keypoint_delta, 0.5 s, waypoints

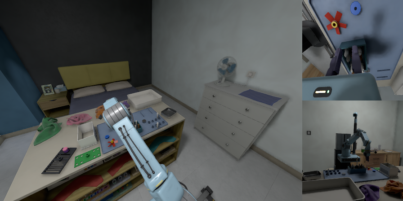R -299 588 619, -11 99 -6, -50 0 87, 26. Base. Camera 729, 0 50 86, 100 0 0

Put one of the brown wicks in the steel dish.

R545501554526502515527502515 B500500500
